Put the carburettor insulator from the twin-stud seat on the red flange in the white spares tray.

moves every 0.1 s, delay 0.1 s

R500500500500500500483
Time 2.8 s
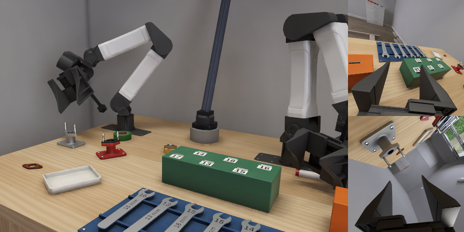C514 R417554479487532406585454473075 L564555391416517448446492584075

R503500498503501499500
R508499494507503499500
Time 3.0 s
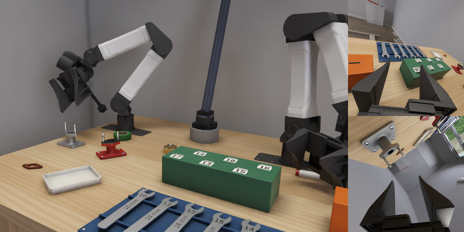C514 R417554479488532406585454473058 L564555391416517448446492584075

R515498489513507497500
R521498484518511497500
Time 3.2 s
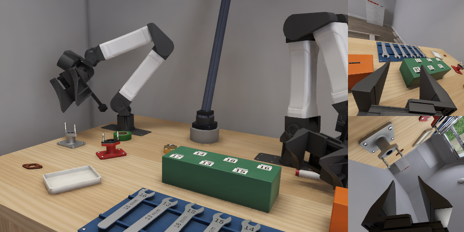C514 R420553477489536407585456473058 L564555391416517448446492584075

R524502482522516494500
R524506483525521492500
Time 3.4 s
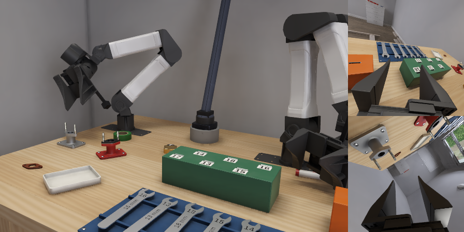C514 R426552473490543410586459471058 L564555391416517448446492584075

R519507485527525492500
R516505489528530491500
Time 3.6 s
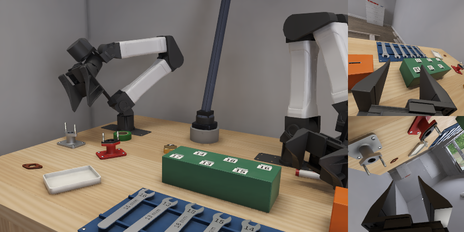C514 R433554469491553416585460466058 L564555391416517448446492584075

R512499489528532495500
R510498487528533497500
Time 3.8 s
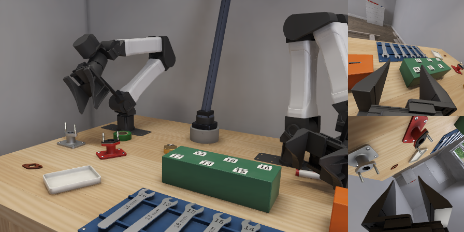C514 R438553466489564424582462456058 L564555391416517448446492584075

R511504488529533497500
R513507489529532499500
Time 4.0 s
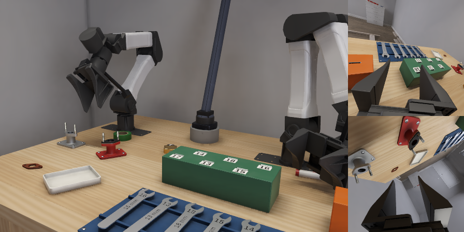C514 R442553463485574434577467445058 L564555391416517448446492584075

R515508491528530500500
R519509491527528499500
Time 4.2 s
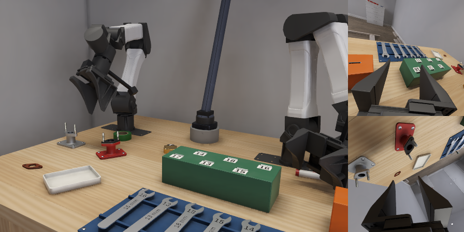C514 R446554460479582447571475434058 L564555391416517448446492584075

R519511493525526499500
R518512495523523499500
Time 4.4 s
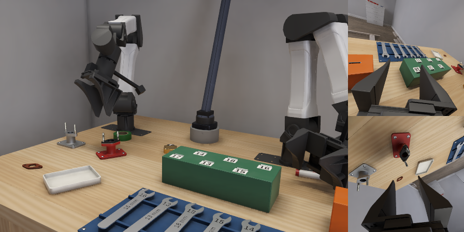C514 R450556458476588459565484426058 L564555391416517448446492584075

R514513497520521499500
R511513499517517500500
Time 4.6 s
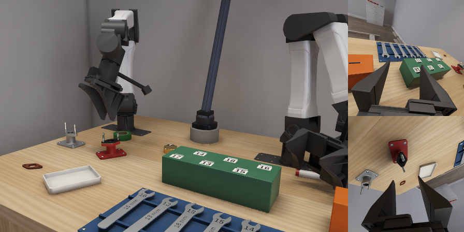C514 R452558456474592471559491419058 L564555391416517448446492584075

R506510501512513500500
R503505502508509501500
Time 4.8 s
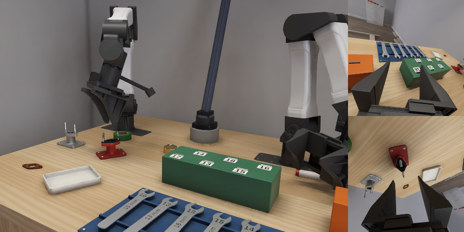C514 R454561456474594480553497416058 L564555391416517448446492584075

hold
hold
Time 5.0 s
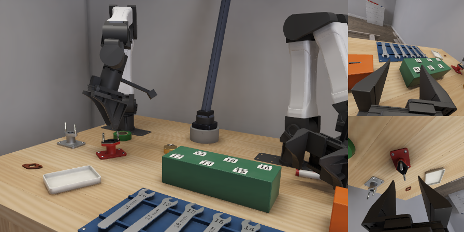C514 R454562456474595483551499414058 L564555391416517448446492584075

R498497499501503502497
R495501499502503502497
